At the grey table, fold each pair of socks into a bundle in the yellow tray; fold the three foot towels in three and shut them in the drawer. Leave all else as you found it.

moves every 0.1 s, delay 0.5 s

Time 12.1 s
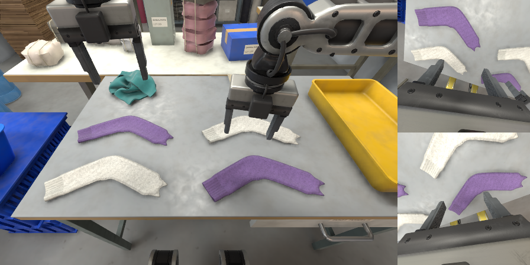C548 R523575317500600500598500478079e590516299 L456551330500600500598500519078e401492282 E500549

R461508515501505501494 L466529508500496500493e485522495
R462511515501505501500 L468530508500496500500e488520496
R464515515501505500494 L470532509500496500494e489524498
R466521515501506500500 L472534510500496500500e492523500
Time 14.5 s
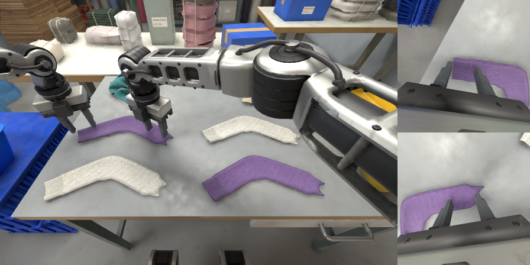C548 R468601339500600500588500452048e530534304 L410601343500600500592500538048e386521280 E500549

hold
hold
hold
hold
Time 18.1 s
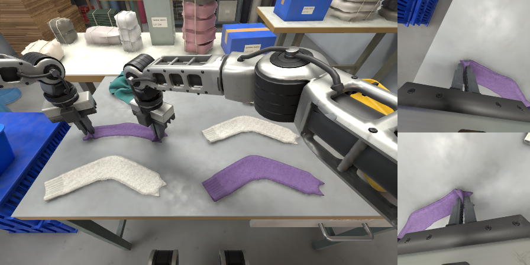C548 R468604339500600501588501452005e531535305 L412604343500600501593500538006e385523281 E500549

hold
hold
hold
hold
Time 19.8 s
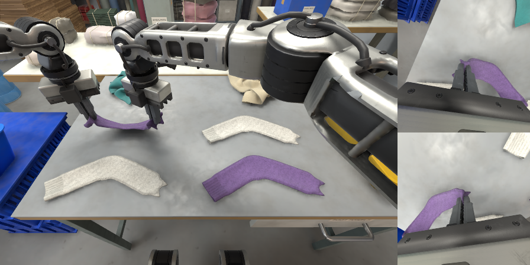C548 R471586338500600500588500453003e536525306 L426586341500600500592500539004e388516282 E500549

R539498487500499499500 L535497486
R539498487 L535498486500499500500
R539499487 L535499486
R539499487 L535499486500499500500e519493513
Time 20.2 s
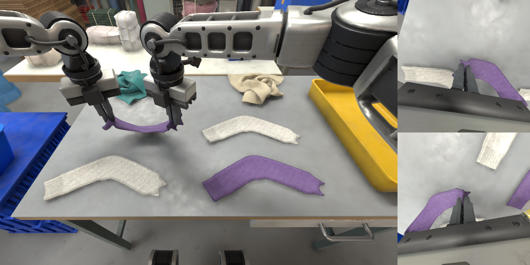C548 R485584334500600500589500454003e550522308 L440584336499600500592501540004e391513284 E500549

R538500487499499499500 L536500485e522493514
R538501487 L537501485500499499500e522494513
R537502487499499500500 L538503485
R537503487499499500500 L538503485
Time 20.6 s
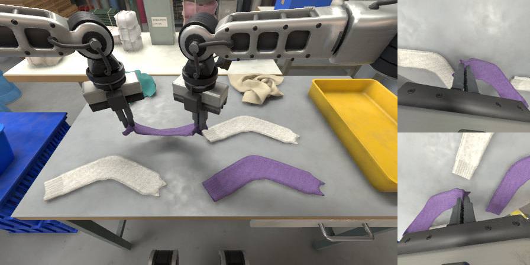C548 R505582327500600501589500455003e573520306 L457583329499600500591501541004e399511291 E500549

R537505487 L537505485500499500500
R536507486500499499500 L536507485
R536507486e531501476 L536508484500499499500
R536507486499499500500 L536508484
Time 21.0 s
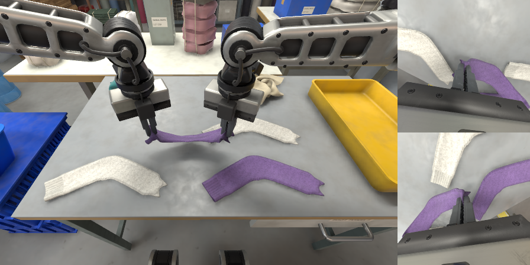C548 R521583321500600500590500456003e590520300 L474583322500600500591500542004e409508297 E500549

R536508486499499500500 L537508484500499500500e535501509
R537509486 L537508484e537500507
R537508486500499499500 L536508485
R535507487 L535508485500499499500
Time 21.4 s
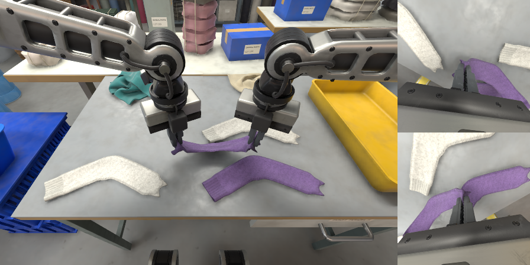C548 R538585315501600501590499457003e604521290 L490586315499600500590500543004e423508303 E500549

R528506489500499500500 L529506488
R520504493 L520504491
R510502496 L510502495
hold
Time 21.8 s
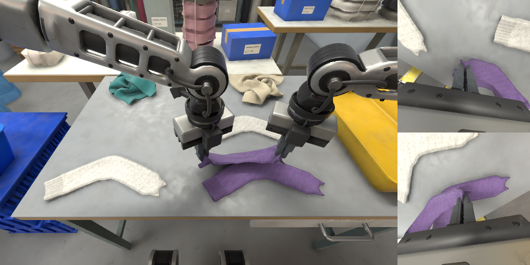C548 R552588310501600500591500458003e614523280 L504589309499600500590501544004e435509305 E500549

hold
hold
hold
hold
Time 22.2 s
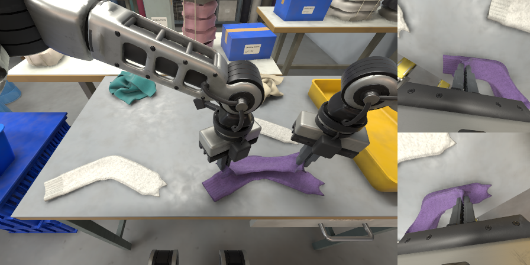C548 R563590306500600500591500459003e622526266 L515592304499600500589500545004e448511307 E500549

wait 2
R500501500 L500501500
R501506497 L501506497
R501513494 L502511494
R501515492 L502513492
R500515492 L501513492
R500516493 L501514493
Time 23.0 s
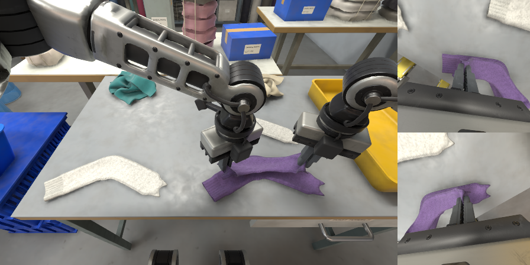C548 R563591306501600500591500459003e622526267 L515592304500600500589500545004e448511307 E500549

R500515494 L500514494
R500509496 L500509496
hold
hold
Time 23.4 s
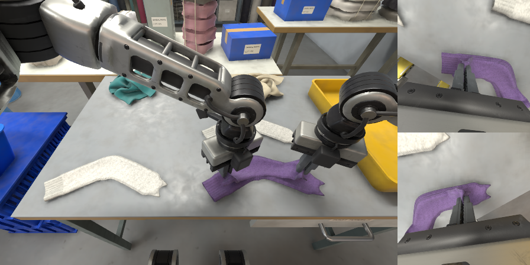C548 R563597303501600500591499459003e623528265 L516597301500600500589500545004e450514307 E500549

L500500500
R501500500500500500522 L499500500500500500522
R505499498 L495499497
R509499496500500500540 L491499495500500500539
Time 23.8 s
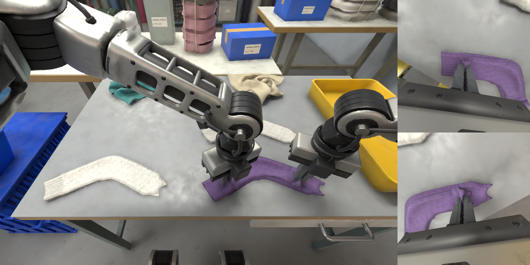C548 R563601301501600500591500459003e623530265 L516601300500600500589500545004e451516307 E500549

R510497496500500500540 L490497495
R509495496500500500540 L491495496
R507492497500500500522 L493492496
R506489498499500499504 L494489497
R504488498 L496488499
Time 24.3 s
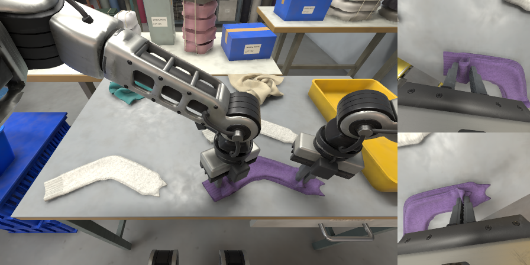C548 R565601300500600500591500459003e624530262 L514601298500600500590500545045e449515307 E500549

R502488499 L497488499500500500503
R502488499 L497488498e497489497
R502489499 L497488499
R501493499 L498493499
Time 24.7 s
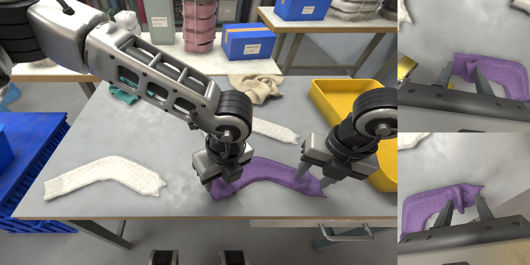C548 R569597299501600500591499459047e626529258 L511597297500600500589500545045e446512307 E500549

hold
hold
hold
R499501500500500501500 L493497501
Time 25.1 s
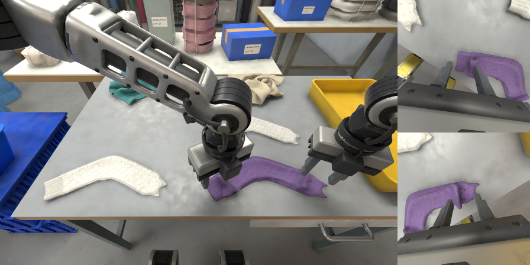C548 R569592298501600500591499459047e626528256 L509592296500600501589500545048e444508306 E500549

R498503499 L485492503
R497504498501500501500 L478488504
R496505498501500502503 L475486504499499500500
R496506499 L473485505
R496506499501499501500 L471486505
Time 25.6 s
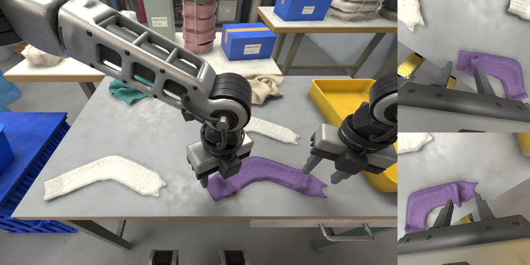C548 R569591298501600500591499459047e626528256 L509591296500600500589500545048e443508306 E500549

R496507499501499501500 L470490504
R498508499500500501500 L470493503
R499509500500500501500 L469496502
R500509500e500499501 L468498502e470498485
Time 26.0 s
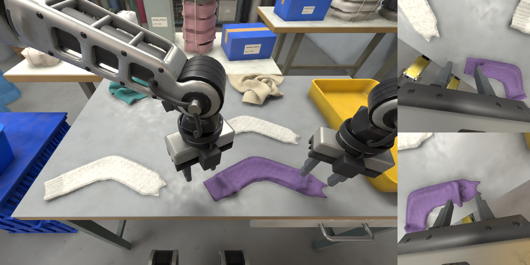C548 R568593298499600500591501459050e627529255 L499586298500600500589500546048e433505304 E500549

R500510500e500498502 L468498502
R500510500 L469498502
R500509500 L475499501
R500506501 L483500501
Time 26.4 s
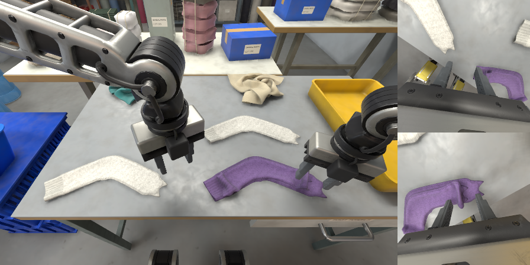C548 R567597297497600501591503459050e627529256 L486581300500600500589500545048e419504300 E500549

R501503500 L491500501
hold
hold
hold
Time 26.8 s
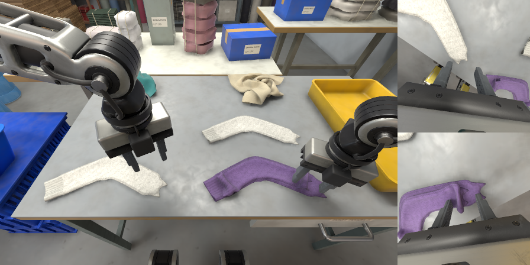C548 R567601297497600501591503460050e626530257 L471581300500600500589500545048e403504291 E500549

hold
R500501500
R500502500
R500503500
hold
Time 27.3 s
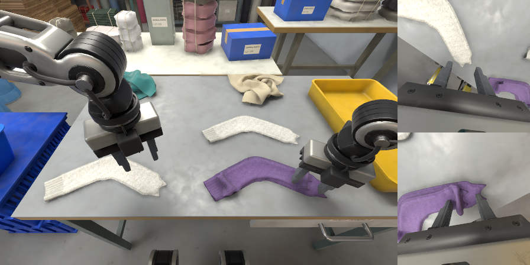C548 R567602297497600501591503460050e626530257 L469581301500600500589500545048e401505290 E500549

R499502500
R499503500500500500493
R499502501
R498501501500500500491
R497501501
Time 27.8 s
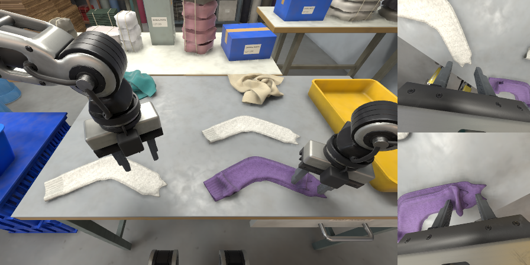C548 R567603297497600501591503460050e626530257 L469581301500600500589500546048e401505290 E500549

R497502501500500500494
R496502501
R497502501500501500490
R497502502499500500490
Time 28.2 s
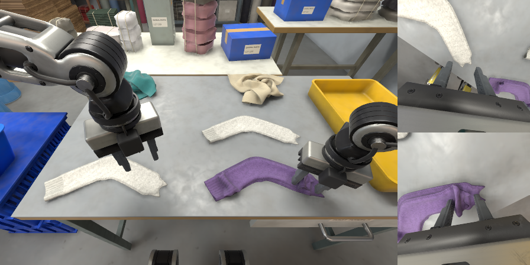C548 R567603298497600502591504460037e626530258 L469581301500600500589500546048e401505290 E500549

R497502501499500500497
R496502501
R497502501500500500492
R497502502
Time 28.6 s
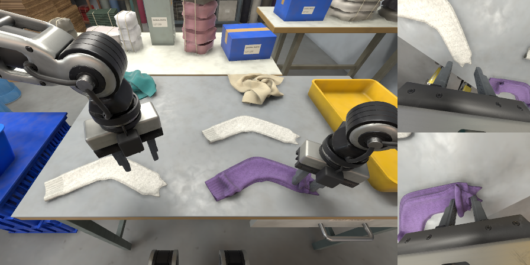C548 R565603298497600502591504460031e626530259 L469581301500600500589500545048e401505290 E500549

R497502502500500499497
R497502502
R497502501
R498502501
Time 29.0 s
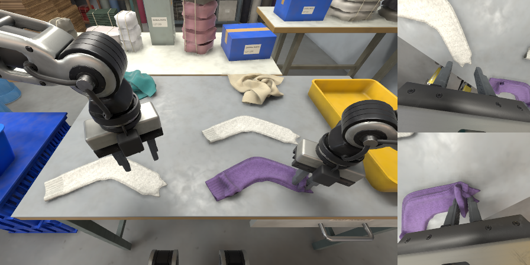C548 R563603299496600502591504459010e625530261 L469581301500600500589500545048e401505290 E500549

hold
R499502500
hold
hold
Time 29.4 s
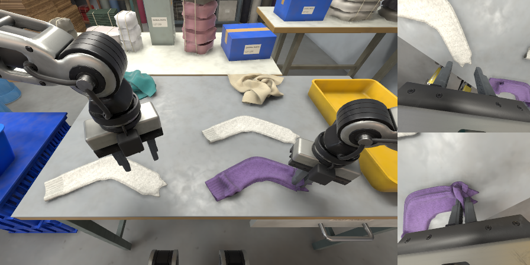C548 R562603300497600502591503459006e624530263 L469581301500600500589500545048e401505290 E500549

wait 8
R500501500
R500502500
hold
hold
hold
hold
hold
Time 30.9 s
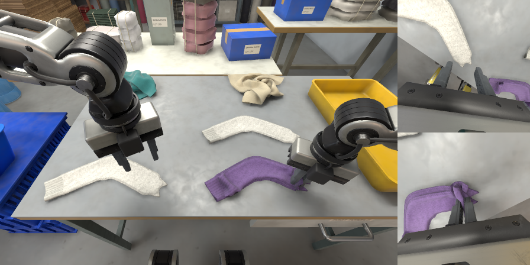C548 R562603300497600502591503459006e624530264 L469581301500600500589500546048e401505290 E500549

hold
hold
R500501500
hold
R500502500
hold
hold
hold
hold
hold
hold
hold
hold
R500503500
R500502500
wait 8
R500503500
hold
R500502500
hold
hold
hold
hold
hold
hold
hold
R499498500499500500500
R498495500499500499500
R497491501499500497500
R496489501498499496500
R494489502498499496500
R492490503498499496500
R491491504498498496500
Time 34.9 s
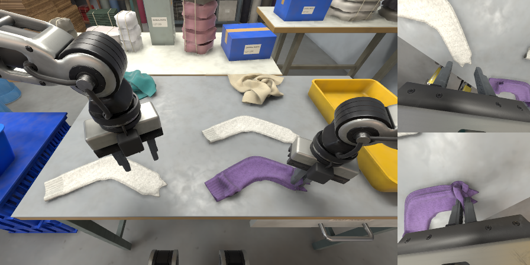C548 R562603300497600501591503459006e624530264 L469581301500600500589500546048e401505290 E500549

R490492504498498496500
R490493504499498496500
R490493504499498497500
R492494503499498497500
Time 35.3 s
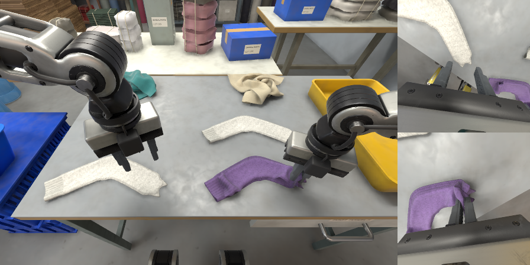C548 R559598300503600498592497460006e621528269 L469581301500600500589500546048e401505290 E500549

R495496502499499498500
R498498501
hold
hold
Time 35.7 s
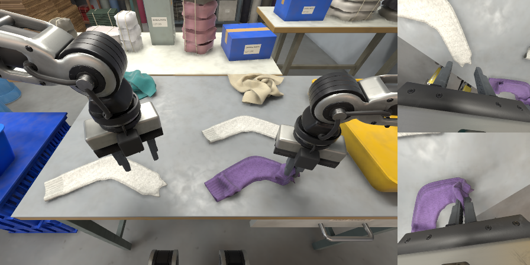C548 R555594302510599496593490464006e615526278 L469581301500600500589500546048e401505290 E500549

R496500502499498498500
R491501504499497495500
R487501505498496494500
R486501505497495493500
R485501505498494492500
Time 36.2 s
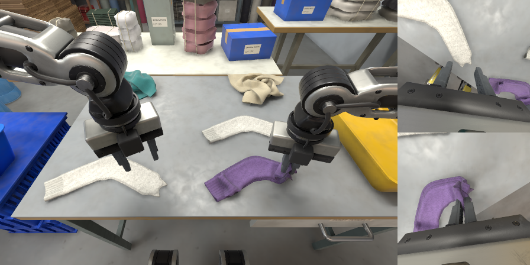C548 R553593303511599495593488465006e613525281 L469581301500600500589500545048e401505290 E500549

R485501505498494491500
R486503505498494491500
R487506505498495492500e471498518
R488508504498495492500
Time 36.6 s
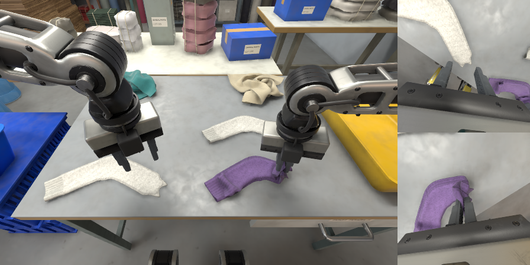C548 R549593305519598494593480470006e605525290 L469581301500600500589500546048e401505290 E500549

R488509503499495493500
R491509503499495494500
R494507502499497496500
R496503501500498498500 L500500500
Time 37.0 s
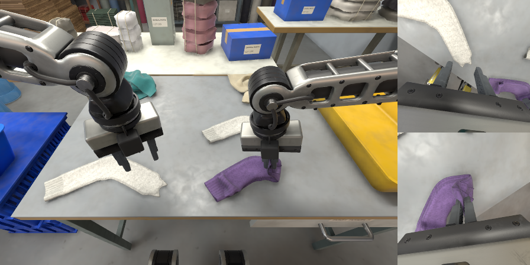C548 R543594307532594493592467479006e592524299 L469581301500600500589500546048e401505290 E500549

hold
R500500500500500500500
hold
hold
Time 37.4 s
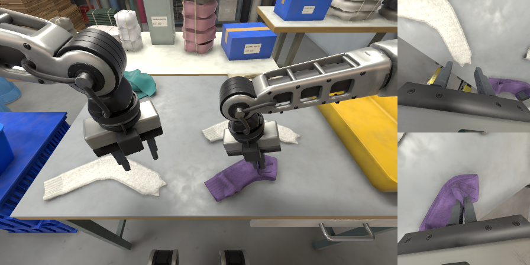C548 R538598308542590493589457486006e582525304 L469580301500600500589500545048e401504289 E500549

R500499500500500500516
R499498500500501501526
R496493500500501502500
R492488500500500503500
R491483501501500504500
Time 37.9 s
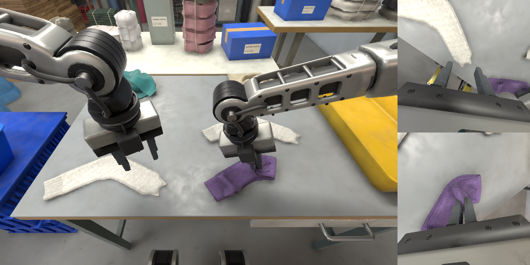C548 R537598308543590493589456487006e582525304 L469580301500600500589500545048e401504289 E500549

R492481502501500505504
R496483502501501509500
R502486501502501512500
R508488501503502514500
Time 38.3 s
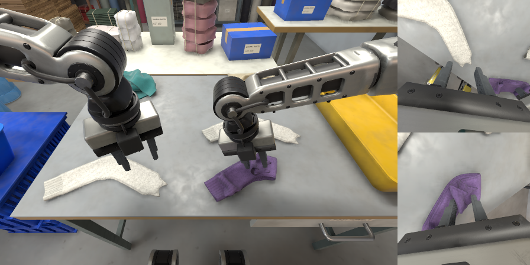C548 R536595308541591493590459486032e582524304 L469580301500600500589500546048e401504289 E500549

R512489501503502515503
R515490501502502514500
R516491501502502513500
R512492500502502511500
